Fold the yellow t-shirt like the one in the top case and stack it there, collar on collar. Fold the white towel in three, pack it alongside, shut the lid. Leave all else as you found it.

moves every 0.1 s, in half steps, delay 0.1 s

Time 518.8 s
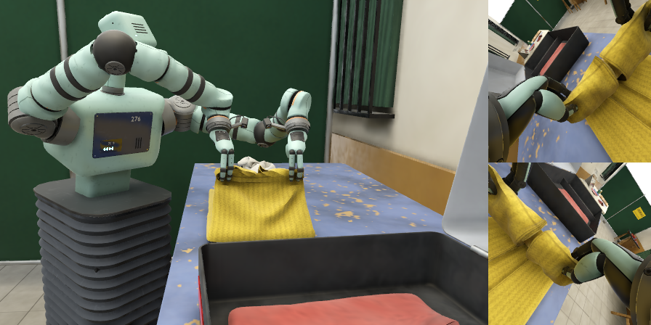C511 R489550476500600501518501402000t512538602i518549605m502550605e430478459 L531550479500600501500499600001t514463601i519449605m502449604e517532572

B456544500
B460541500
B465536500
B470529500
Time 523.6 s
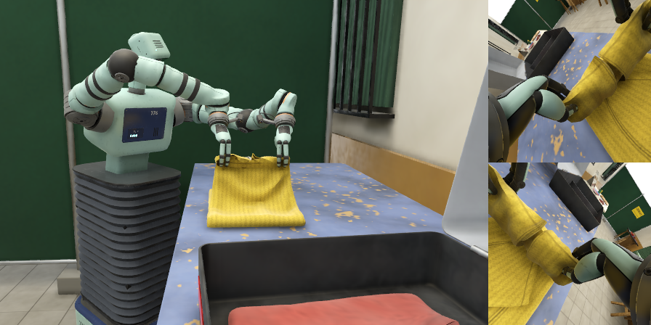C511 R486550514500600501517501402000t512538602i518549605m502550605e415481513 L528550518500600501500499600001t514463601i519449605m502449604e502524605

L497496498 B498502500
hold
R497496501
hold
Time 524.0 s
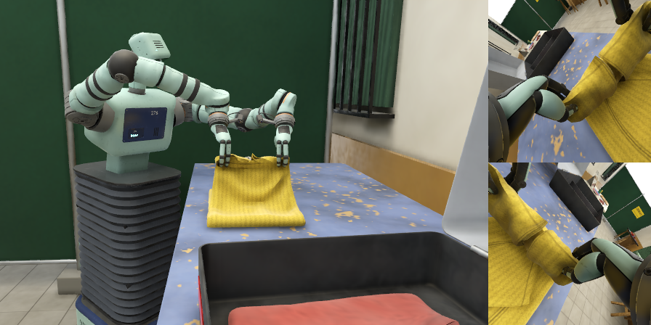C511 R486550514500600501517501402000t512538602i518549605m502550605e414481513 L528550518500600501500499600001t514463601i519449605m502449604e501524606

hold
R497496501
hold
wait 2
Re503522488
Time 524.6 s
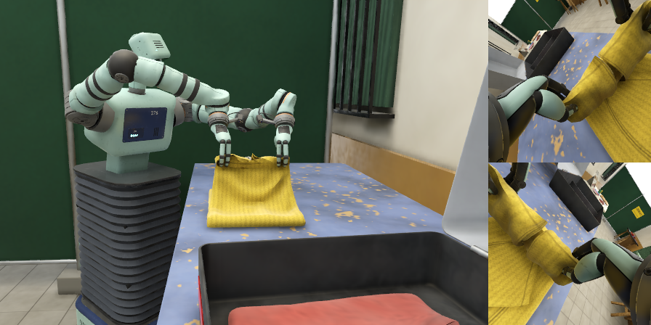C511 R486550514500600501517501402000t512538602i518549605m502550605e414481513 L528550518500600501500499600001t514463601i519449605m502449604e502524606

Re502530482
R496504507498500499500 L495502509498500499500
R496512518496500500500 L495510520496500500500
R497514528496500500500 L496514530495500501500
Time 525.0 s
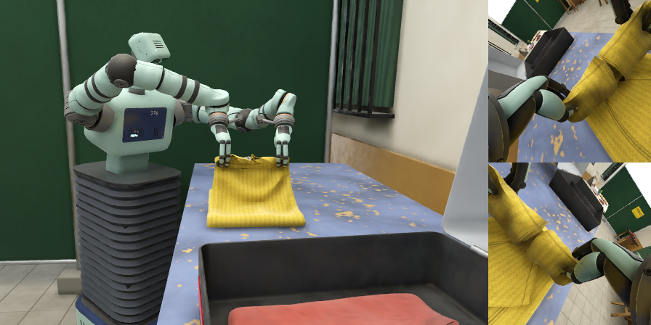C511 R485551515500600500518500402000t512538602i518549605m502550605e415484512 L528551519500600500500500600001t514463601i519449605m502449604e503527609

R495518535494500499500 L497518536495500501500
R496522537492500498500 L496522537493500500500
R495526539494500499500 L494524541493500500500
R495528544493500500500 L495526544492500502500
